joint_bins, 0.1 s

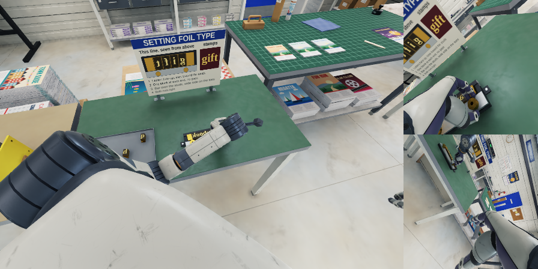R joints -5 55 15 124 74 -67 -47, 469 -340 209, 41 -12 -91, 48 87 10, 96, tips 15 -12 123, 21 106 124, 4 106 125, -13 107 122, -28 104 102. L joints 14 14 -23 108 -17 -103 67, 511 228 50, 0 0 -100, -65 -76 0, 29, tips 15 -25 124, 24 -68 125, 7 -69 125, -10 -40 66, -21 -39 59. Torso joints 797. Base. Head 37 54. Camera 108 44 649, 47 36 -81, 60 -80 0

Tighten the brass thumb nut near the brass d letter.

128 128 128 128 128 128 128 255 128 128 128 128 128 128 128 128 128 128 128 128 128 128 128 128 128 128 128 128 128 128 57 128 126 128 128 130 128 128 130 128 128 128 128 128 128 128 128 128 128 128 128 128
